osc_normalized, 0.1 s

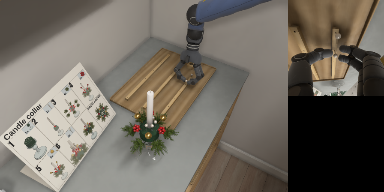R 722 -651 36, -11 28 -95, -99 0 11, 15, tips 0 -20 159, 15 18 160, -15 18 160. Base. Camera 400 226 898, 38 -57 -73, -83 -56 0

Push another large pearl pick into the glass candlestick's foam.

[0.000, 0.000, 0.000, 0.000, 0.000, 0.000, 0.81, 0.000, 0.012, 0.000, 0.000, -0.013, 0.000, 0.000, -0.012, 0.000, 0.000, 0.000, 0.000]
